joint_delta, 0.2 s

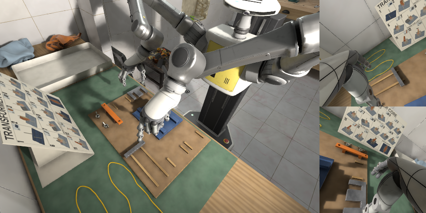R joints 124 79 -112 128 -105 71 -84, 510 -252 97, 2 0 -100, 93 -36 2, 85, tips 10 1 134, 26 102 135, 7 102 135, -11 44 72. L joints 135 49 -122 114 86 -51 96, 655 77 180, 0 0 -100, -100 -9 0, 71, tips 9 8 134, 16 -111 134, 7 -47 80, -11 -43 71. Torso joints 563. Base. Camera 844 303 602, -46 -49 -74, -75 66 3

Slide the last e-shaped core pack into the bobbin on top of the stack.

R484532503509486441407501t500500500i500499500m500500500r501500500 L500500500500500500500501t500500500i500500500m500500500r500500500 B500500500
